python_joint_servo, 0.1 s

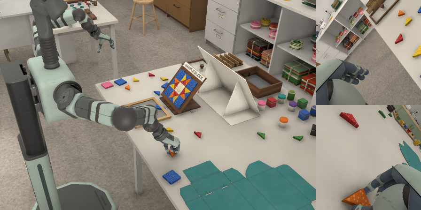R joints 130 67 27 121 49 36 -20, 445 -384 863, 1 0 -100, 88 -47 1, 11, tips 13 23 104, 13 55 105, 5 37 60, -9 34 53. L joints 164 77 38 118 77 4 -45, 441 399 1051, -1 1 -100, -99 -17 1, 81, tips 13 10 103, 18 -89 104, 3 -89 105, -11 -90 102. Torso joints 722. Base. Camera -160 -1357 1929, 39 72 -57, 88 -48 0
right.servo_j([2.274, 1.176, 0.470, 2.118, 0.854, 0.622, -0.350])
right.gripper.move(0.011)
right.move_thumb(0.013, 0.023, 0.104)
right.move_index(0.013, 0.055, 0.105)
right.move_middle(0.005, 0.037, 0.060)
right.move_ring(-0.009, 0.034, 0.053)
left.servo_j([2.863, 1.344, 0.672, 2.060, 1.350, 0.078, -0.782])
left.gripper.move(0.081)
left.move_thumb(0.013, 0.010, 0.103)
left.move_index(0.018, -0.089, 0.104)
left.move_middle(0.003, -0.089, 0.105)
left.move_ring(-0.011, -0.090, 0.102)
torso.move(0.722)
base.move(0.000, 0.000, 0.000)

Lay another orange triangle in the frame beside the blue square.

right.servo_j([2.320, 1.184, 0.470, 2.134, 0.899, 0.602, -0.334])
right.gripper.move(0.000)
right.move_thumb(0.013, 0.029, 0.103)
right.move_index(0.014, 0.050, 0.105)
right.move_middle(0.005, 0.037, 0.057)
right.move_ring(-0.009, 0.034, 0.051)
left.servo_j([2.864, 1.345, 0.672, 2.060, 1.352, 0.078, -0.783])
